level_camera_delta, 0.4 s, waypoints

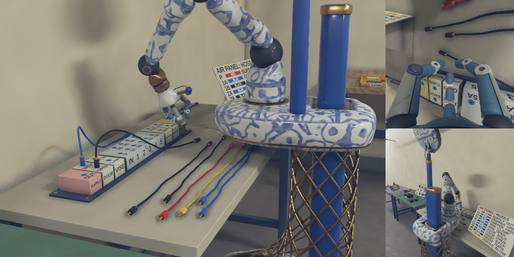R -49 417 1589, 43 85 30, -70 52 -49, 24, tips 0 -20 146, 18 10 147, -17 10 147. Base. Camera 530, -1 27 96, 100 3 0

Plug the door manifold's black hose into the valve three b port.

R509518517517474484501t500500500i501501500m500500500 B500500500
